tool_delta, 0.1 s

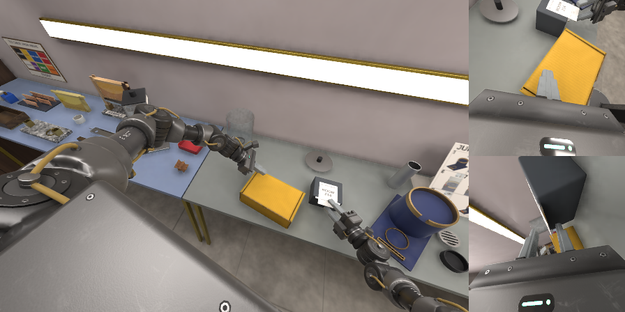R 392 740 367, -32 19 93, -8 97 -23, 35. L 126 696 506, 75 65 -15, -20 0 -98, 0. Base. Camera 822, 0 76 65, 100 0 0

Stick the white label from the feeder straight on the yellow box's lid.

R500500499500500500465 L500500500 B500500500
